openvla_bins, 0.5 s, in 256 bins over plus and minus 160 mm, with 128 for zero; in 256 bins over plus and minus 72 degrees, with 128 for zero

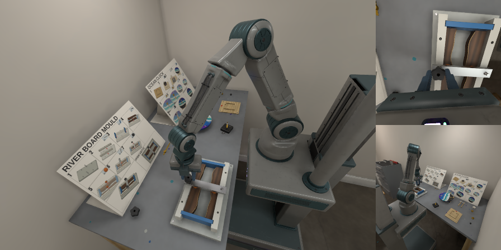R 2 209 684, 9 74 67, 98 5 -19, 33. Base. Camera 704, -9 -74 -66

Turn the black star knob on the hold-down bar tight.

128 128 127 137 201 194 58 128 128 128
